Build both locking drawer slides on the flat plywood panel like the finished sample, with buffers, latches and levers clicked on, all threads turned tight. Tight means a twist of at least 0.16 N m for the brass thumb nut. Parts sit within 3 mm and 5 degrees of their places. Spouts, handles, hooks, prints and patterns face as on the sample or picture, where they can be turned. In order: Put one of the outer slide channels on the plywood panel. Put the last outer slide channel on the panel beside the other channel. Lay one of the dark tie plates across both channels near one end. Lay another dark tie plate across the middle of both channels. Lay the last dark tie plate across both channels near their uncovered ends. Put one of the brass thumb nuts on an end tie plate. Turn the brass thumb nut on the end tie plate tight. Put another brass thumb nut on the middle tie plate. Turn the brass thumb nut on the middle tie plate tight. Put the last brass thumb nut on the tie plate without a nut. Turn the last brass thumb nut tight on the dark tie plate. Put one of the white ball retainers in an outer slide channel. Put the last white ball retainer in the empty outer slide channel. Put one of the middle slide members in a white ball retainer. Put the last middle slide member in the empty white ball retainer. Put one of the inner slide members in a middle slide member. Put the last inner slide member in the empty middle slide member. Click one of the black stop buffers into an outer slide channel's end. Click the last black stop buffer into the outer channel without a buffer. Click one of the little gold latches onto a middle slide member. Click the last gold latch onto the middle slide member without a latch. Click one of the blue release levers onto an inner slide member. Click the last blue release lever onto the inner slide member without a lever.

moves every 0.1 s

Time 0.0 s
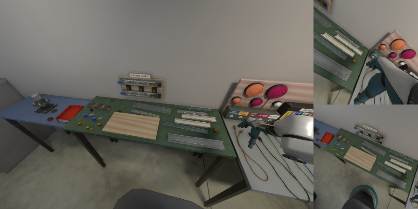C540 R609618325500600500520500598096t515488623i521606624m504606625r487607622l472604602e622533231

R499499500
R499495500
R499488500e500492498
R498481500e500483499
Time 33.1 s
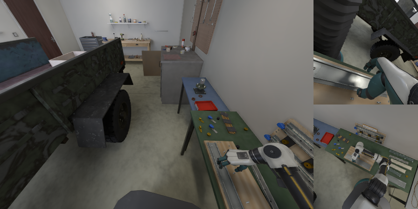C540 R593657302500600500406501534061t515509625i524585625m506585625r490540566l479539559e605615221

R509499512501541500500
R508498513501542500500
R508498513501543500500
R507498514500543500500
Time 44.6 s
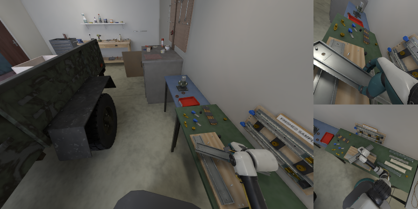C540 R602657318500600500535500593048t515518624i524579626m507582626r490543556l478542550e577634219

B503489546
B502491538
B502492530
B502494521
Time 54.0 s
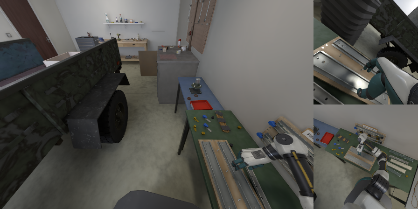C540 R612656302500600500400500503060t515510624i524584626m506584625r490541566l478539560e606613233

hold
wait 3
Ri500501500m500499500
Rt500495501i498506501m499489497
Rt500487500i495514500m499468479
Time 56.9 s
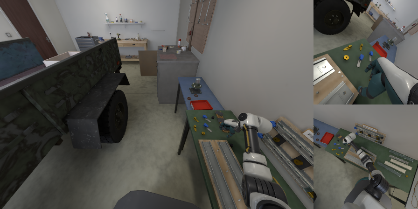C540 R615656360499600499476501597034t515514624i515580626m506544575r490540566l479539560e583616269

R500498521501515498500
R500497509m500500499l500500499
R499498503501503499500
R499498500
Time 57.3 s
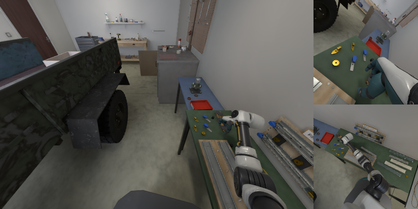C540 R615656365500600500489500599037t515511625i515583626m506544574r490540566l478539560e580614273

hold
hold
B502501499
B509502494
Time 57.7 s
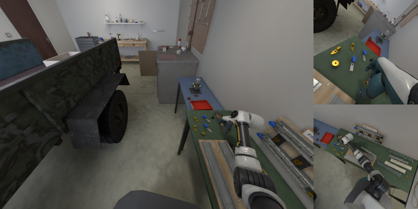C540 R615656366500600501490499599037t515511625i515583626m506544574r490540566l478539559e579615274

B518505488
R499499502 B527507482
R499500504499500500500 B535509478
B540510475
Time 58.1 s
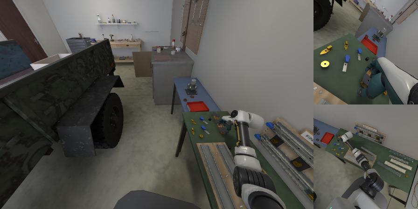C540 R615656366500600500490500599037t515511625i515583626m506544574r490540566l478539559e579615273

B542510473
B541510473
B537509475
R499497496 B532508478
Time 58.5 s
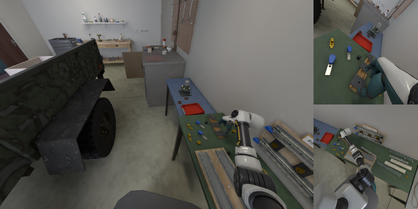C540 R615657365500600500490500599037t515511625i515583626m506544574r490540566l478539559e580614272

B525506483
B517504489
hold
hold
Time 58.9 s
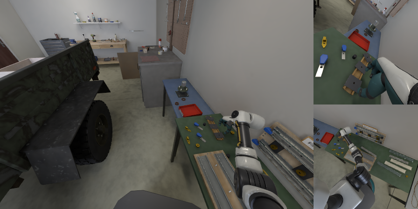C540 R615656364500600500490500599037t515511625i515583626m506544574r490540566l478539559e580615271

hold
hold
hold
hold
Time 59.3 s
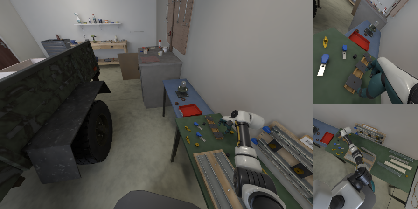C540 R615656366500600500490500599037t515511625i515583626m506544574r490540566l478539559e579615274

hold
hold
hold
hold
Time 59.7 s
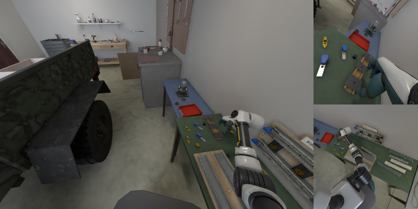C540 R615656365500600500490500599037t515511625i515583626m506544574r490540566l478539559e579615273

hold
R498505497500501500500
R498514496500502500500
R498525496
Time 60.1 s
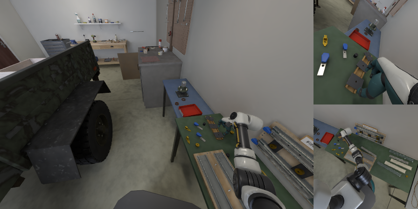C540 R615660365500600500491500600037t515511625i515583626m506544574r490540566l478539559e579616273

R498531497
R499531498
R499526499
R499516500
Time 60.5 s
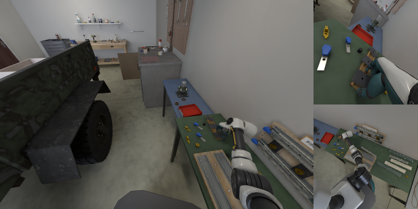C540 R615672364500600500491500600037t515511625i515583626m506544574r490540566l478539559e578616273

R498509499
R498503499
hold
hold
Rt500505500i500495500
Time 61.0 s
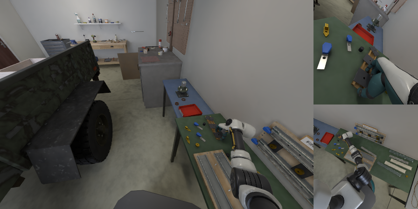C540 R615674364500600500491500600037t515511625i515583626m506544574r490540566l478539559e577616273

hold
R499499500
Rt500504500i500495500
Rt500504500i500495500
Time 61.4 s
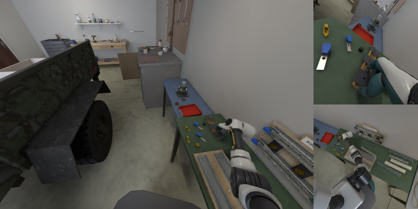C540 R615674365500600500491500600031t515516625i515579626m506544574r490540566l478539559e577616274

Ri500495500
Rt500504500i500494500
Rt500502499i500497499
Rt500507499i501491499m500500499r500500498l501500499
Rt501513498i502487498m500500497r500500497l501500497
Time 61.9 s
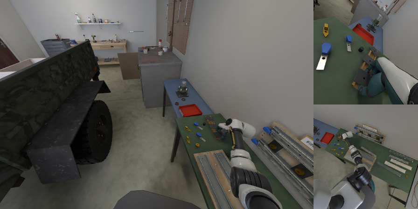C540 R615674365500600500491500600027t515518624i515576625m506544573r490540566l479539559e577616274

Rt501515497i502485497
Rt501515497i502484497m500500497r500500497
Ri501484497m500500497r500500497l501501497
Rm500500497
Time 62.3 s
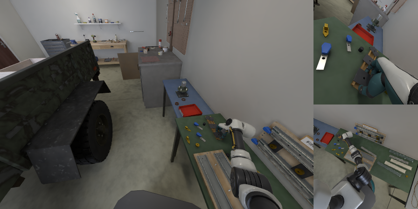C540 R615674365500600500491500600026t515519624i515575625m506544569r490540562l479539555e577616274

Rm500500497r500500497
Rm500500497r500500497l500500498
hold
Rm500500497r500501497l500500498
hold
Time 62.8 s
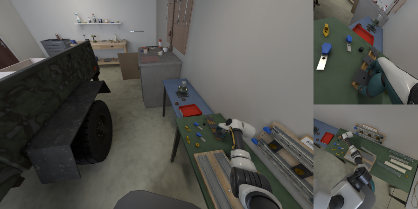C540 R615674365500600500491500600026t515519624i515575625m506544565r490541558l479540552e577616274

hold
R499498498m500501498r500501499l500501499
R499490498
R499480498
R499465500r499501499l500501499
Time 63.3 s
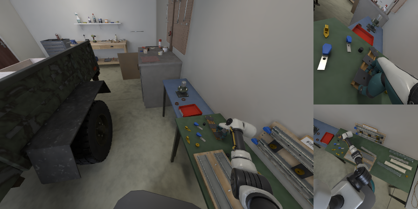C540 R615673364500600500491500600026t515519624i515575625m506545563r490542557l478541551e578616273

R498456498500499500500
R497459495500496500500
R496471492500494500500
R497485493500495500500
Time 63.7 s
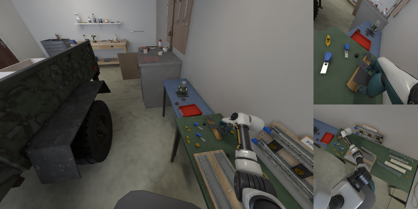C540 R614658363500600500488500599026t515519624i515575625m506545563r490542556l478542550e580617271

hold
R499497499
hold
hold
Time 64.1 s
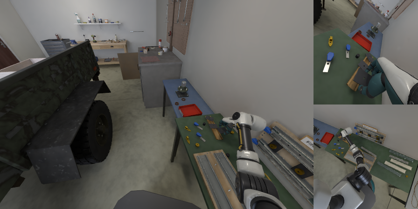C540 R614656362500600500485500599026t515519624i515575625m506545563r490542556l478542550e580617270

B497501500
B488504500
B476508500
B463513499
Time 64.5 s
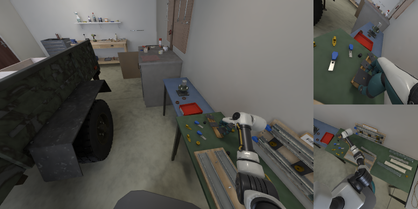C540 R613657361500600500485500599026t515519624i515575625m506545563r490542556l478542550e580617269

B453517499
B444519499
B441520500
Rt499515497r500501500 B440520500
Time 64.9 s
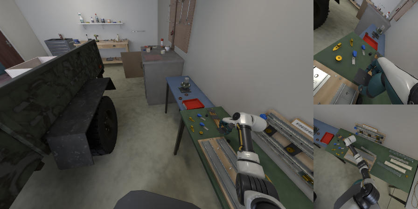C540 R614656362500600500485500599026t515519624i515575625m506545563r490542556l478542550e581617269

B443520499
B449518499
B457515499
B467511500
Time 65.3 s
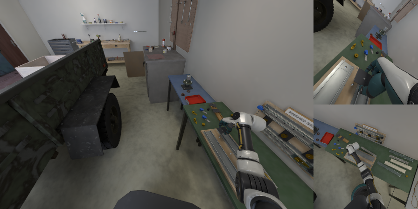C540 R615656363500600500485500599026t514519624i515575625m506545563r490543556l478542550e582617274

Rt502515498 B480507500
hold
hold
hold
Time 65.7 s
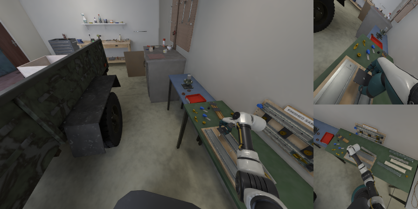C540 R615657363500600500485500599026t514518624i515575625m506545563r490543556l478542550e581616271

hold
hold
hold
hold
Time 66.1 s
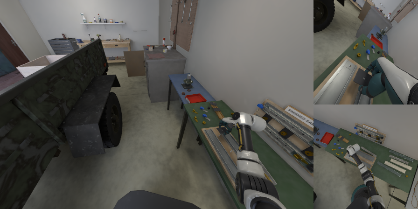C540 R614656362500600500485500599026t514518625i515575625m506545563r490543556l478542550e580617270

hold
hold
R500506499
R501513498500501500500
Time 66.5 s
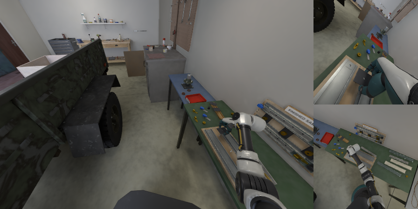C540 R614658362500600500485500599026t514518625i515575625m506545563r490543556l478542550e580617270

R500519497
R499519498
R498516499
R499510499
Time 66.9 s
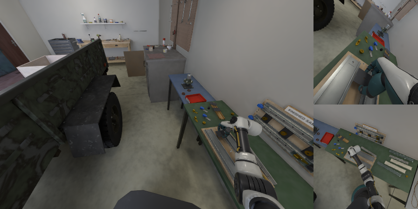C540 R614666362500600500486500599026t514518625i515575625m506545563r490543556l478542550e579618270

hold
hold
hold
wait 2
R499500499
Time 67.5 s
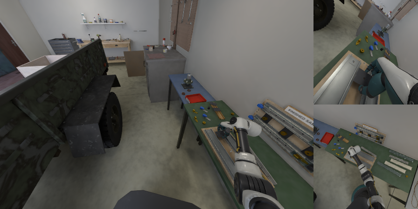C540 R615667362500600500486500599026t514518625i515575625m506545563r490543556l478542550e579618270

R499502499
R498505499
R498507499
R498507499
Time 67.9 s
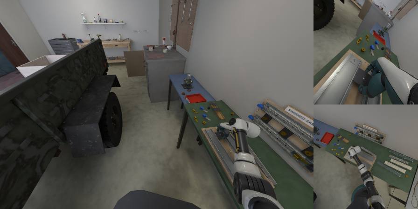C540 R615669362500600500486500599026t514518625i515575625m506545563r490543556l478542550e579618270

R499505500
R499502500
hold
hold
R499500499t501508499i501493499
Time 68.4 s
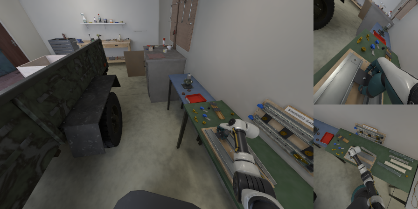C540 R615671362500600500486500599026t515518625i515575625m506545563r490543556l478542550e579618271

Rt500499500i500499500
Rt500498500i500502500
Rt500496500i500504500
Rt500495500i500506500m500499503r500499502l500499501
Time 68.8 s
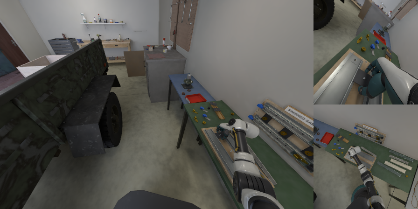C540 R615671362500600500486500599030t515516624i515577625m506545563r490543556l478542550e579617271

Rt500494500i500506500m500499507r500500504l501498505
Ri500505500m500498507r500499504l500499504
Ri500504500m500499507r500497504l501498504
R498496498t501497500i501503500m500500505r500498504l500499504
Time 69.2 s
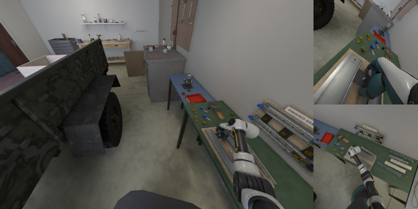C540 R615671362500600500486500599036t515512624i515582625m506543571r490541561l478539555e579617271

R498488498r500499504l501499504
R499476499t501500500m500501502r500500504l501500504
R499465499t500507500i500494500r500500502l501500502
R499465499t500502500i500497500m500500501r500500502
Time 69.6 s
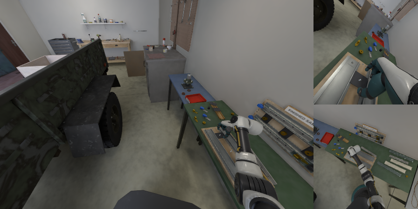C540 R614662362500600500486500599034t515514625i515581625m506544574r490540565l479539559e580618270

R499472499t500505500i500494500m500500499r501500500
R499483499t500499500i500501500m500500501r500500501
R499491499
Rm500500501
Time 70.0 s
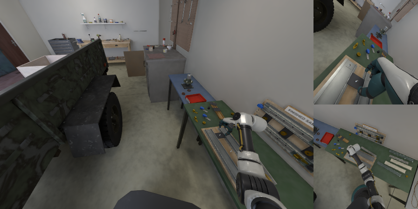C540 R615656362500600500486500599033t515514625i515580625m506544575r490540566l479539559e581617270

Rt500499500
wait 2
B502501499
B507502499
B512503498
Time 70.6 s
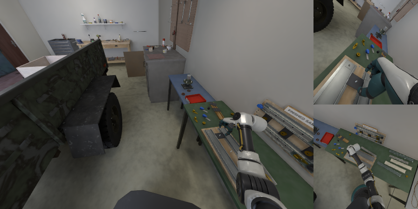C540 R615656362500600500486500599034t515513625i515581625m506544575r490540566l479539559e581617270

B516503496
B521505495
B526506495
B529507494
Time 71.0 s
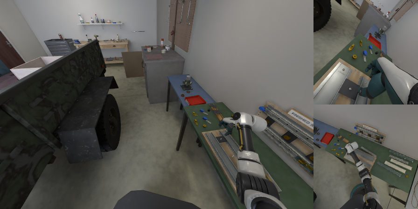C540 R615656362500600500486500599034t515513625i515581625m506544575r490540566l479539559e581617269

B533508493
B537509492
B540509491
B543509491
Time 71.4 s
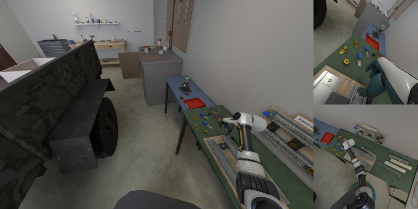C540 R615656362500600500486500599034t515513625i515581625m506544575r490540566l479539559e581617268

B545510491
B547511490
B548511489
R498498500 B549511489
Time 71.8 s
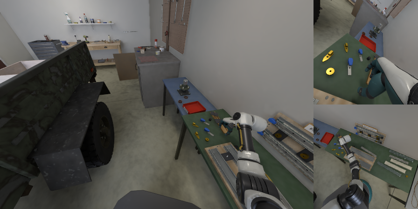C540 R615656362500600500486500599034t515513625i515581625m506544575r490540566l479539559e581617270

B550512489
B549512490
B549511490
B549511490
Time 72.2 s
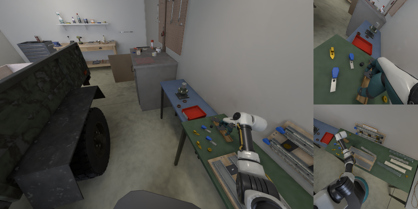C540 R615656362500600500486500599034t515513625i515581625m506544575r490540566l479539559e581617270

B547511490
B545510490
B542509490
B540509491
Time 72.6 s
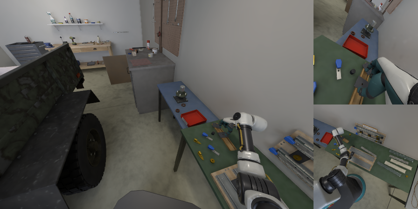C540 R615656361500600500486500599034t515513625i515581625m506544575r490540566l479539559e581617267

B536509492
B533508493
B529507494
B526506495
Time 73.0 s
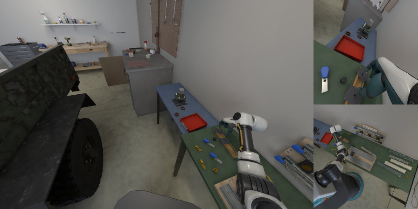C540 R615656361500600500486500599034t515513625i515581625m506544575r490540566l479539559e581617268

B521505496
B516504496
B512503497
B507501498
